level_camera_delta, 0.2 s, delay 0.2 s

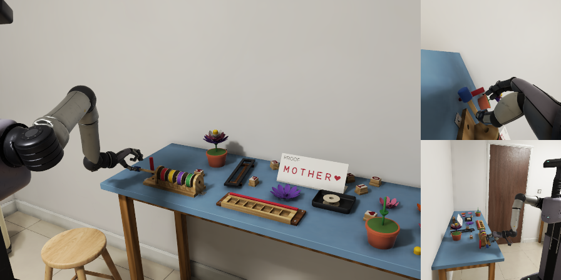R -333 663 1520, 60 74 31, 39 -61 70, 35, tips 13 17 104, 20 63 105, 5 64 105, -9 34 56. Base. Camera 740, -2 35 94, 100 5 0

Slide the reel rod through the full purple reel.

R463504517517496498502t500499500i500501500m500500500r500500500 B500500500
